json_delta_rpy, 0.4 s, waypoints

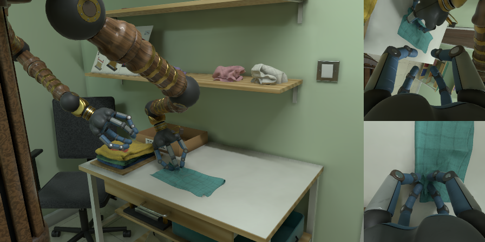R 659 -34 22, 0 -42 -91, -71 64 -30, 27, tips 0 -25 179, 24 0 179, 2 21 177, -20 -1 177. L 473 56 197, 47 -67 -57, 81 7 58, 54, tips 0 37 179, 37 0 179, 0 -37 179, -37 0 179. Base. Camera -358 -874 617, 76 59 -28, 61 -79 -4

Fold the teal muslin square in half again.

{"right": {"position": {"x": 4.7, "y": 3.6, "z": -5.4}, "rotation": {"roll": 0.5, "pitch": -0.3, "yaw": -0.4}, "grip": 0.00, "thumb": {"thumb_x": 0.0, "thumb_y": 18.1, "thumb_z": -9.5}, "index": {"index_x": -26.4, "index_y": -0.2, "index_z": -14.7}, "middle": {"middle_x": -2.8, "middle_y": -23.0, "middle_z": -13.4}, "ring": {"ring_x": 23.5, "ring_y": 0.4, "ring_z": -13.6}}, "left": {"position": {"x": 0.2, "y": 0.0, "z": -0.1}, "rotation": {"roll": -0.3, "pitch": 0.0, "yaw": 0.0}, "thumb": {"thumb_x": 0.0, "thumb_y": -0.4, "thumb_z": 0.1}, "index": {"index_x": -1.5, "index_y": 0.0, "index_z": 0.0}, "middle": {"middle_x": 0.0, "middle_y": -0.6, "middle_z": 0.0}, "ring": {"ring_x": 1.6, "ring_y": 0.0, "ring_z": -0.1}}, "base": {"forward": 0.0, "left": 0.3, "turn_left": 0.0}}
